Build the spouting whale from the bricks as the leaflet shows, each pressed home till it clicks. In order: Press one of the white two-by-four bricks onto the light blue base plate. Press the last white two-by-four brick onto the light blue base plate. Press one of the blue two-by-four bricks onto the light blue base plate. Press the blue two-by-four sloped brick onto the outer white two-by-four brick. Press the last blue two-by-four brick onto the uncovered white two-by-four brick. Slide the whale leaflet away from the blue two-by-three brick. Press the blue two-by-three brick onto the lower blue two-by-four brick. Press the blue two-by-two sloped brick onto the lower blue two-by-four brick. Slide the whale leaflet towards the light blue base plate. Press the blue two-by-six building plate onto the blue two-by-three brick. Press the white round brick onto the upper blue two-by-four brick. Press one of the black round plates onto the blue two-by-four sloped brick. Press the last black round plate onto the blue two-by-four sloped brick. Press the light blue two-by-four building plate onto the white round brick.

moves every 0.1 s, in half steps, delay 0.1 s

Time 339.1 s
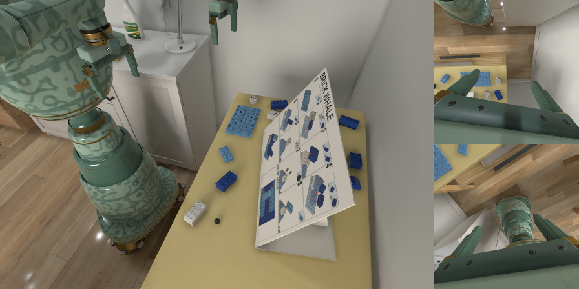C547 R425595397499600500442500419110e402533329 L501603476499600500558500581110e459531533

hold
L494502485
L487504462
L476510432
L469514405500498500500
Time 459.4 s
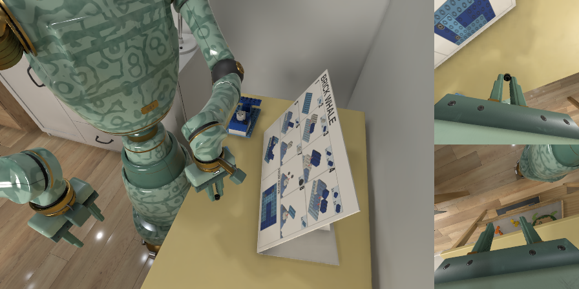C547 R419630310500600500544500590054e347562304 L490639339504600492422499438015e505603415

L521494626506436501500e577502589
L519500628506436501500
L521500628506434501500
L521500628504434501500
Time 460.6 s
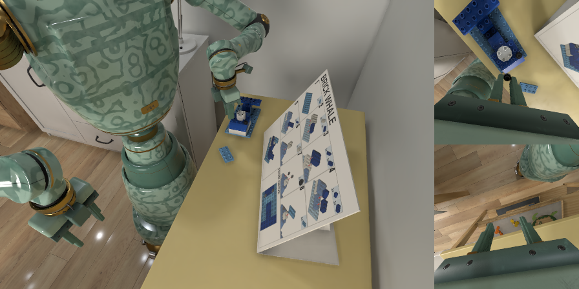C547 R419630310500600500544500590054e347562304 L502640410508600503535500406015e529594474

hold
hold
hold
hold
L500514502
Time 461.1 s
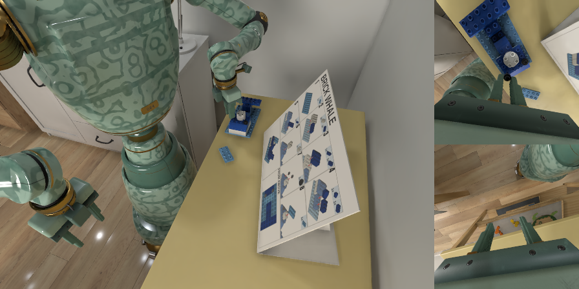C547 R419630310500600500544500590054e348562304 L502641413508600504539501408015e528594476

L502528502498498500500
L502526502
L500516500
L500510500
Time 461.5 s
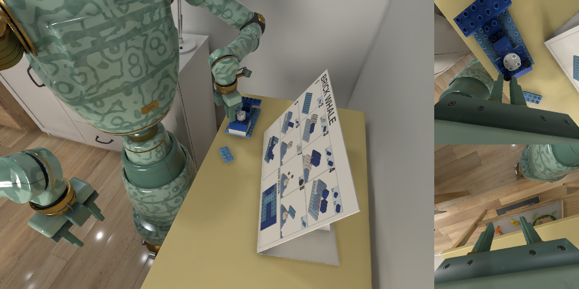C547 R419630310500600500544500590054e348562304 L503646413508600503540500408015e526596478

L500506500
L500504500
hold
L500506502
L500510502
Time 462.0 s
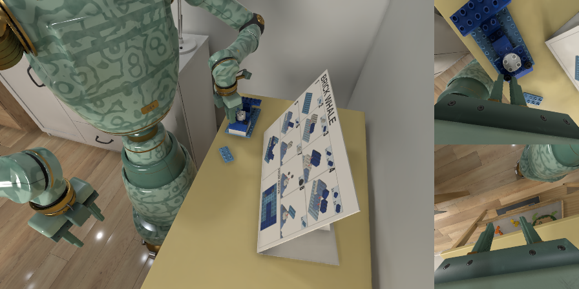C547 R419630310500600500544500590054e348562304 L503647413508600503540500408015e526596479

L500512502
hold
L500504500
hold
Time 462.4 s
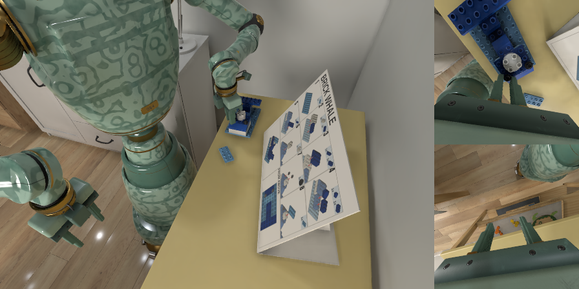C547 R418630310500600500544500590054e348562304 L503648413508600503540500408015e525596479

hold
L500502500
L500502500500502500500
L498502500
L496502499
hold
L496502497
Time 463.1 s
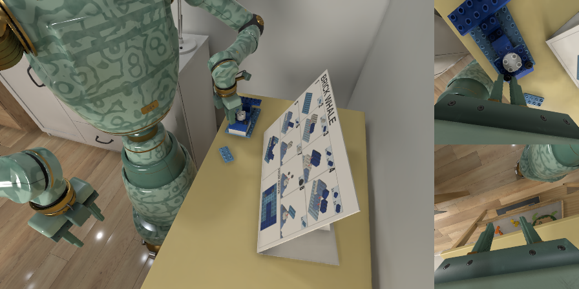C547 R419630310500600500544500590054e348562304 L502648413509600503539500408015e525597478

L498502500
L500504500
L500508502
L500512502
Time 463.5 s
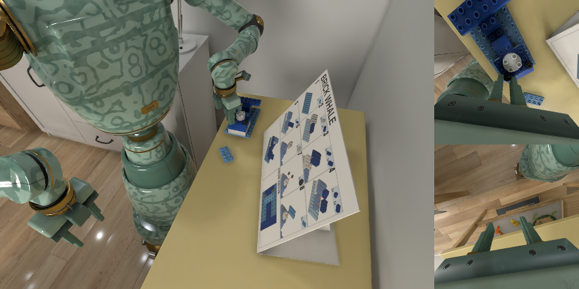C547 R418630310500600500544500590054e348562304 L502648413509600503539500408015e525597478

hold
hold
L500506502
L500502500
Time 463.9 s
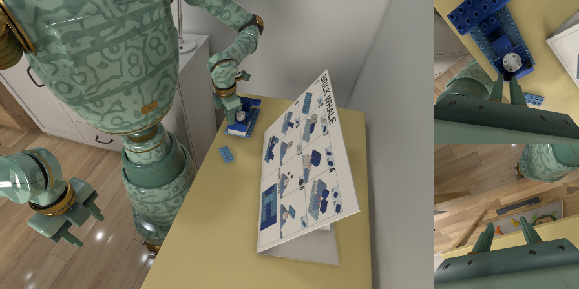C547 R418630310500600500544500590054e348562304 L502649413509600503539499408015e525597478

L498500500
hold
L496500497
hold
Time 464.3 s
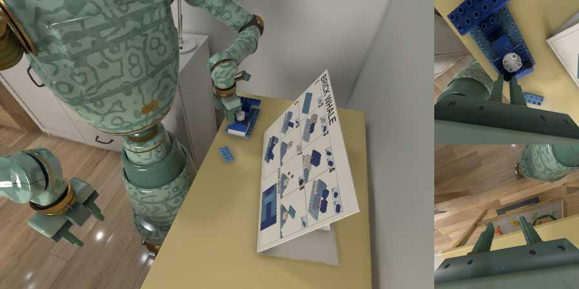C547 R419630310500600500544500590054e348562304 L502649412508600503539500408015e525597478

L500502500
hold
L502504502
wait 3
L502500500
L500500500
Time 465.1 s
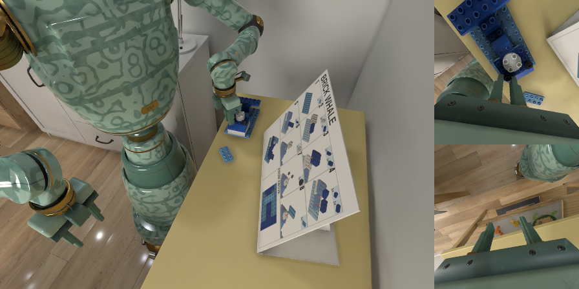C547 R418630310500600500544500590054e347562304 L502649412508600503539500408015e525597478

L498500500500498500500
L496500499
L496502497
L498502500
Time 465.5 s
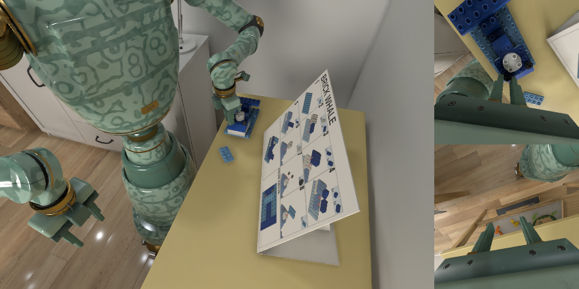C547 R419630310500600500544500590054e348562304 L502649412508600503540500408015e525597477

hold
L500504502
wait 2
L502502502
L502500500
L500500500
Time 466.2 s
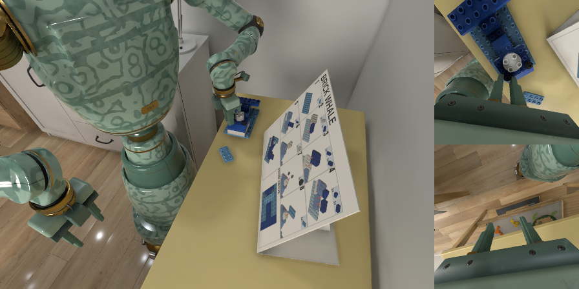C547 R418630310500600500544500590054e348562304 L502649412508600503540500408015e525597477

L498500498
L496500497
hold
L498502500
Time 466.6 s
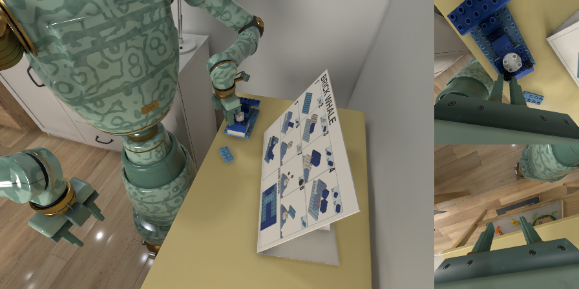C547 R419630310500600500544500590054e348562304 L501649412508600503540500408015e525597477

L500502502
L500504502
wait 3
L500500500
hold
L498500500
L496500499
L496502497
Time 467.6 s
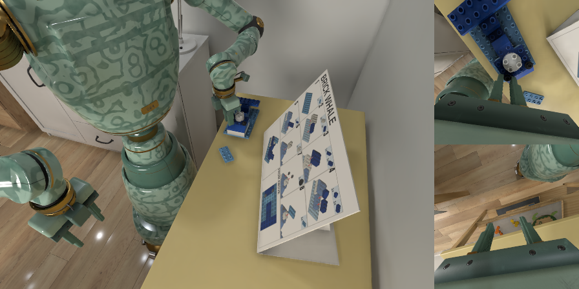C547 R419630310500600500544500590054e348562304 L501649412508600503540500408015e525597477

L500502500
hold
L502504502
hold
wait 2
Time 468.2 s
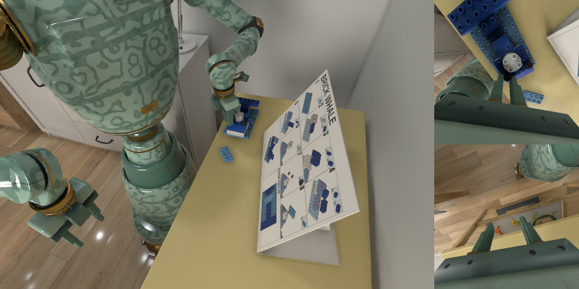C547 R418630310500600500544500590054e348562304 L501649411508600503540499408015e525598477

L502500500
L500500500
L498500498
L496502497500500502500
hold
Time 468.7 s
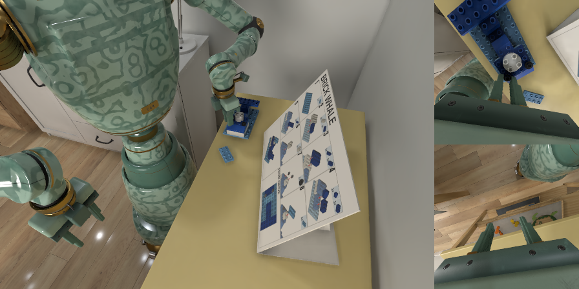C547 R419630310500600500544500590054e348562304 L501649411508600503540500408015e525598476

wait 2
L500504502
hold
L500506502
hold
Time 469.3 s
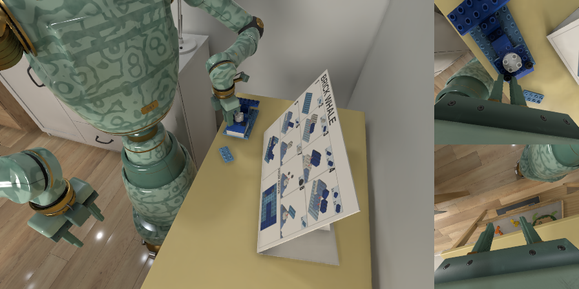C547 R418630310500600500544500590054e348562304 L501649411508600503540500408015e525598476

hold
L500502502
hold
L498500500
hold
L496502499
hold
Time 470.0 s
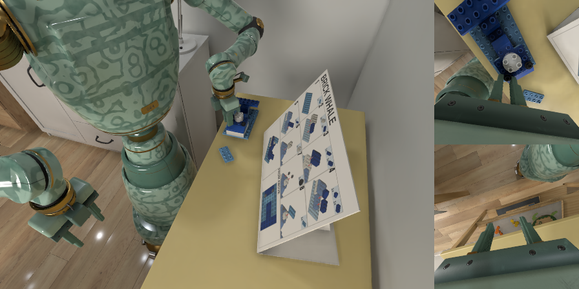C547 R419630310500600500544500590054e348562304 L500649411508600503540500408015e525598476

L498502500
hold
L500504500
hold
L500506500
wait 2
L500502500
L500500500
hold
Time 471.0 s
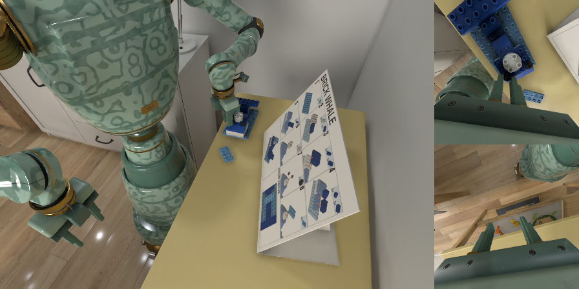C547 R419630310500600500544500590054e348562304 L500649411508600503540500408015e525598476

L498500498
L496500497
hold
L498502500
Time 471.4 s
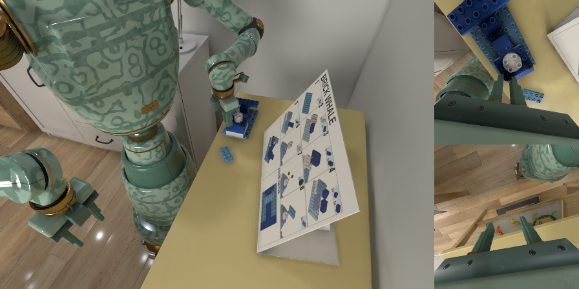C547 R419630310500600500544500590054e348562304 L500649410508600503540500408015e525598475

L500502502
L500504502
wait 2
L500502502
L500500500
hold
L498500500
L496500499
L496502497
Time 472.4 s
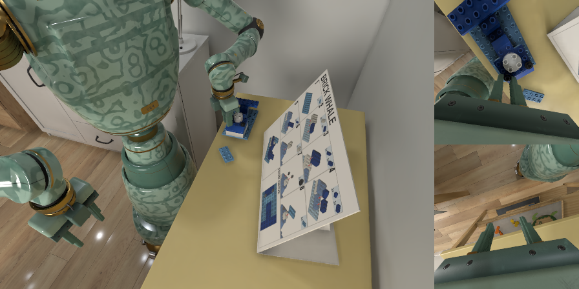C547 R419630310500600500544500590054e348562304 L500649410508600503540500408015e525598475

L498502500
hold
L500504502
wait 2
L500502502
L500500500
hold
L498500500
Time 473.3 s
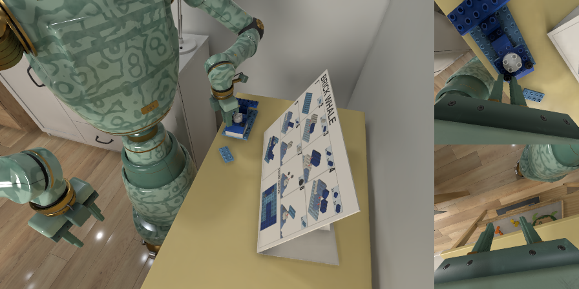C547 R419630310500600500544500590054e348562304 L500649410508600503540500408015e525598475

L496500497
hold
L498502500
L500502502
L502504502
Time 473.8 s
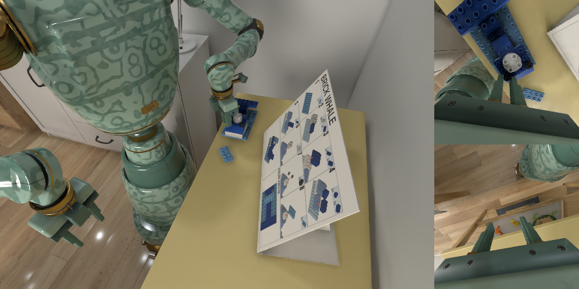C547 R419630310500600500544500590054e348562304 L499649410508600503540500408015e525599474

Le493504507
hold
hold
hold
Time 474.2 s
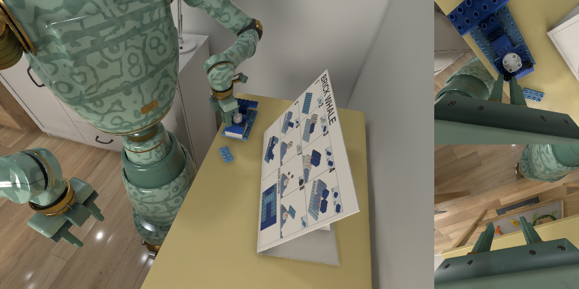C547 R418630310500600500544500590054e348562304 L499649410508600503540500408015e524599475

L500502502
L500500502
L500500500
L498500498
L496500497
hold
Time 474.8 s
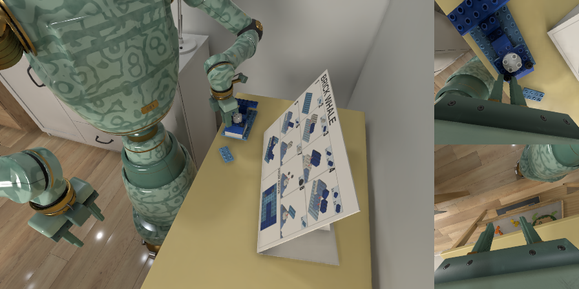C547 R419630310500600500544500590054e348562304 L499649410508600503540500408015e524599474

L500502500
hold
L502504502
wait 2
L502502502
L502500502500500500511
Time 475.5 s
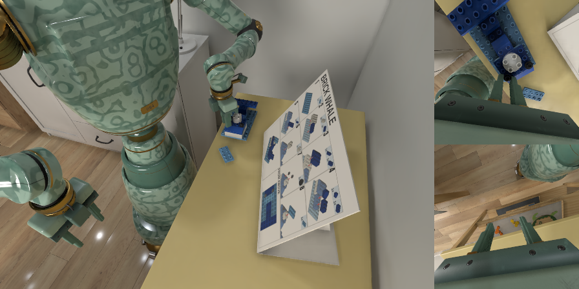C547 R418630310500600500544500590054e348562304 L499649410508600503540500408015e524599475

hold
L500498500
hold
L500496500
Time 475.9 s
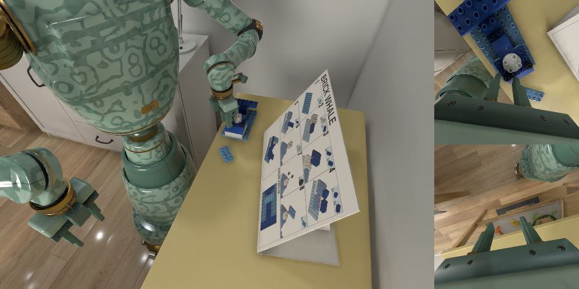C547 R419630310500600500544500590054e348562304 L499648410508600503540500408026e524599475

L500478500
L499456494
L493450465499502504500
L487458432499506508540
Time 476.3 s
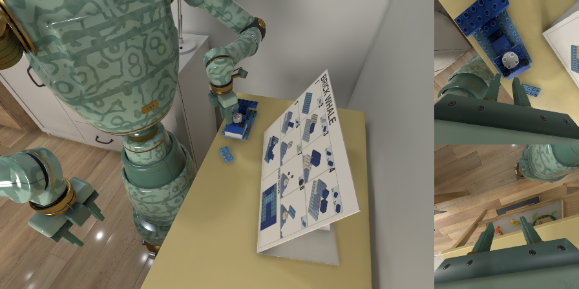C547 R419630310500600500544500590054e348562304 L499642408507600503539499408026e526597473

L486484409499508508540
L487510403497508508540e477530418
L490538428497506508526e460542452
L492554457497504504500e456542484
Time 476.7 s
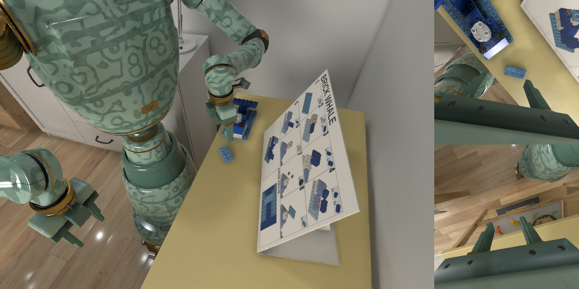C547 R419630309500600500544500590054e348562304 L496641389502600501534501406090e526600455

L495554479498502502500e462536501
L499542494
L500524500
hold
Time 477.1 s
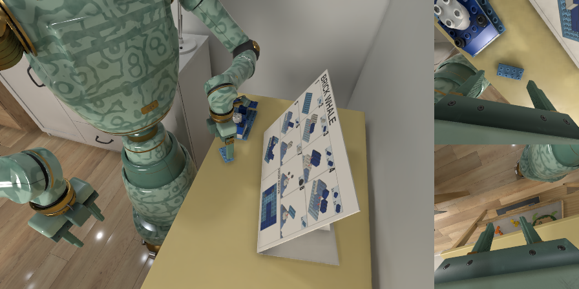C547 R419630310500600500544500590054e348562304 L495651385500600501533501406091e518607453

hold
hold
L506520497498502500500
L513538492498504500500
L509534493
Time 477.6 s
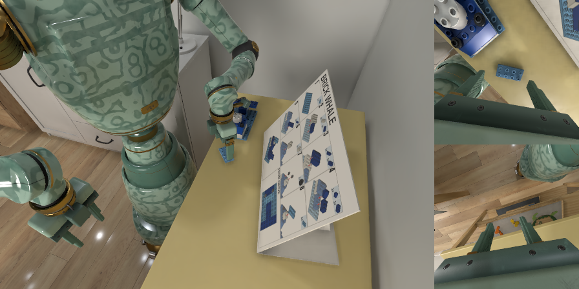C547 R419630310500600500544500590054e348562304 L496653385500600500532500405091e518608454

L502522498
L500514500
L500508500500500500460
L500504500500500500460
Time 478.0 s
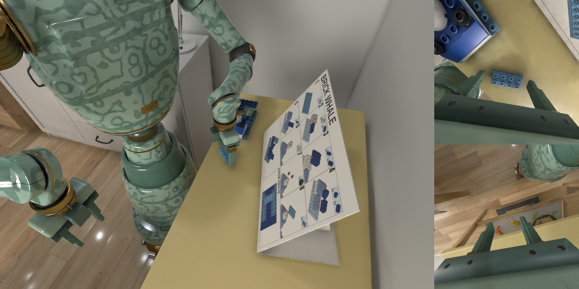C547 R419630310500600500544500590054e348562304 L497659384500600500531500405091e515609454

L500502502500500500460
L500500502500500500460
L500496502500500500490
L500476502500500500490
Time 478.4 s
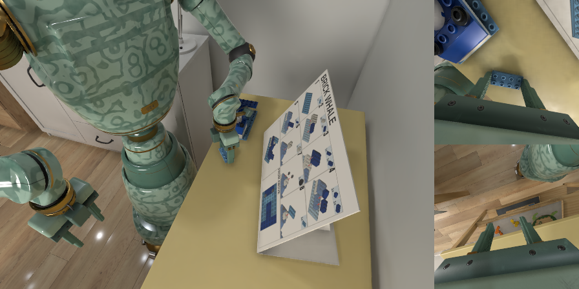C547 R419630310500600500544500590054e348562304 L497659384500600500531500405063e515609454

L501450504500496500490
L506424515500486500500
L512410532500472500500
L519426553502454500500
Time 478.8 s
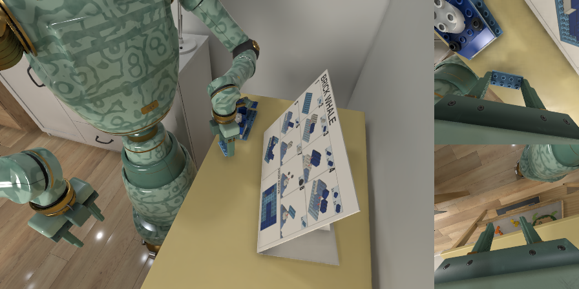C547 R419630310500600500544500590054e348562304 L498647386500600499538499408063e523603455

L525450572502440500500e538456562
L530476579502434500500e521466582
L530494579502434500500
L525504570502442500500
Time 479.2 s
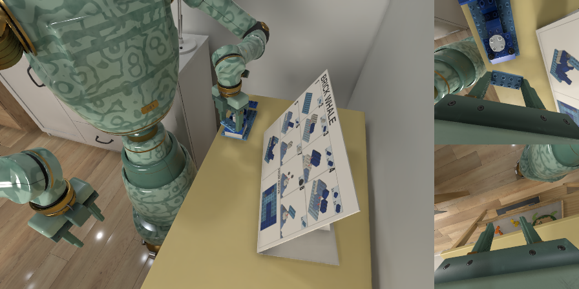C547 R419630310500600500544500590054e348562304 L503638399501600499570499429063e528597466

L522506560500452500500
L516512543500466500500
L510516530500476500500
L504512515
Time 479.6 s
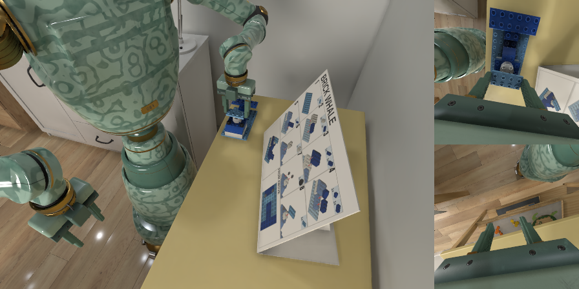C547 R419630310500600500544500590054e348562304 L508639412500600500591500458063e529590481

hold
L500500500
hold
L500500500500498500500
L500504502
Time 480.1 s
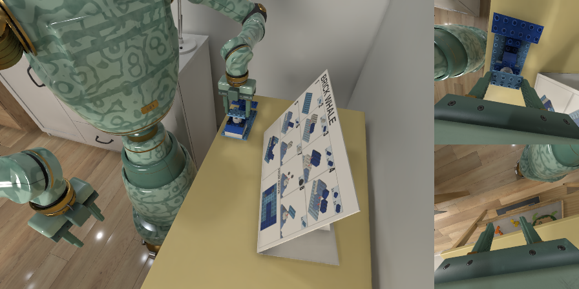C547 R419630310500600500544500590054e348562304 L508641414500600500593500463063e528590484

L499508504
L499508504
L500508502
L500508500
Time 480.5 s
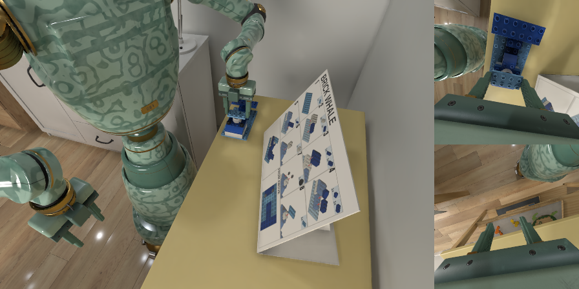C547 R419630310500600500544500590054e348562304 L508643414500600500593499464063e527590485

L500512500
L500516500
L500516500
hold
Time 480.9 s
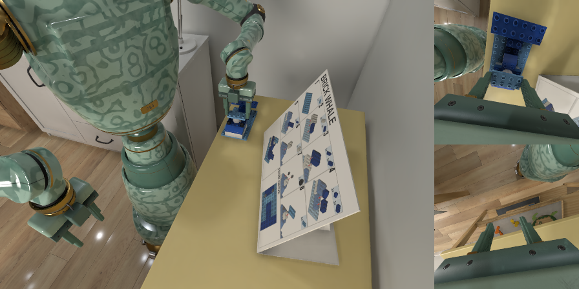C547 R418630310500600500544500590054e348562304 L508643414500600500593499464063e527591485

L500516500
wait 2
L500508502
L500500502
hold
L500500502500500500516
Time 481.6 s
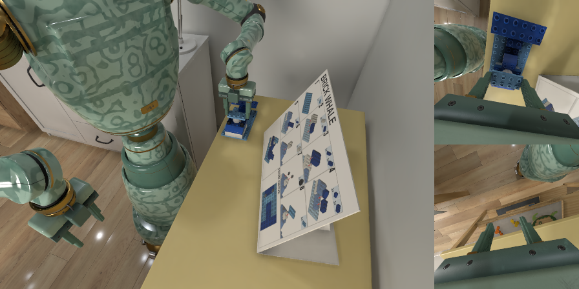C547 R419631310500600500544500590054e348562304 L508643414500600500593499464063e527590485

hold
hold
L500498500
L500494500
